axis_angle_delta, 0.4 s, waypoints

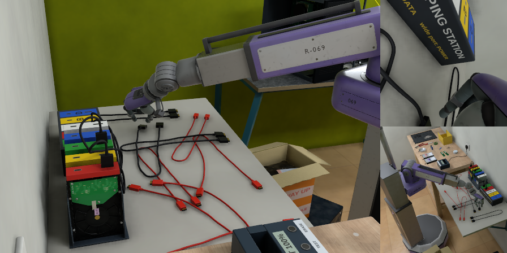R 409 -581 41, -40 -38 -84, 71 -71 -2, 11, tips 15 27 122, 15 69 123, 7 36 87, -8 31 78, -18 32 71. Base. Camera 992 511 604, -52 -74 -43, -82 57 2

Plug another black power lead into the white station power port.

position: -0.3 -0.2 -2.9; rotation: 0.48 -0.87 0.10 0.5; gripper: 1.1; thumb: 0.0 0.0 0.0; index: 0.0 0.0 0.0; middle: 0.0 0.0 0.0; ring: -0.1 0.0 0.0; little: 0.0 0.0 0.1
base: 0.0 0.0 0.0
